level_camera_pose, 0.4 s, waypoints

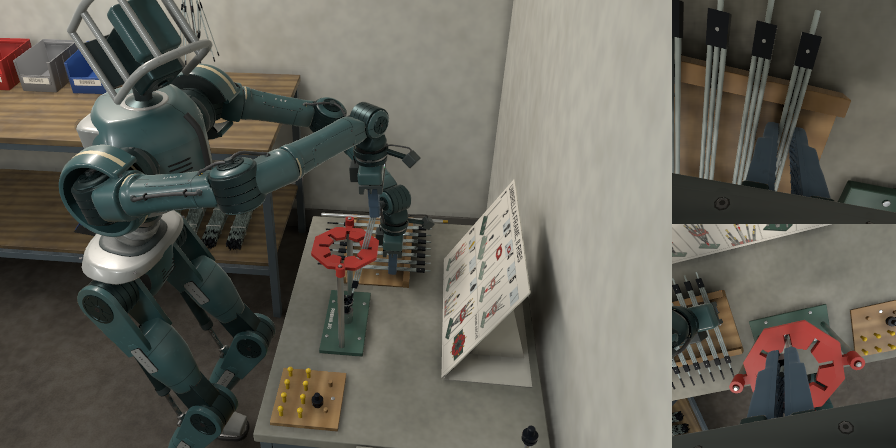R 66 818 1204, 7 100 -2, -12 -1 -99, 4. L 125 1120 1386, 0 100 0, -13 0 -99, 12. Base. Camera 1149, -1 58 82, 100 2 0
R517704551507600498488499401004 L531780597500600500487500401012 B500500500

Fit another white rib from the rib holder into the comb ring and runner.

R519705551503600499488499401000 L531780597500600500487500401000
